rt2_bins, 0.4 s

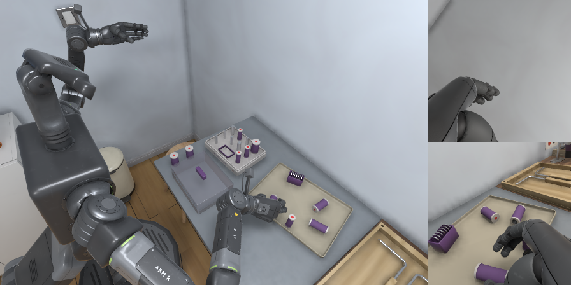R 554 -354 68, 63 32 -71, 45 -89 0, 42, tips 15 19 124, 24 75 125, 6 76 125, -10 40 66, -21 39 59. L 437 342 472, 62 -78 -12, -79 -62 -5, 96, tips 15 12 123, 21 -106 124, 4 -106 125, -13 -107 122, -28 -104 102. Base. Camera 118 -588 823, 42 56 -71, 80 -59 0

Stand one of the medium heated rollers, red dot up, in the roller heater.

0 126 125 123 128 129 127 143 128 128 128 128 128 128 128 128 128 128 128 128 128 128 128 128 128 128 128 128 128 0 128 128 128 128 128 128 128 128 128 128 128 128 128 128 128 128 128 128
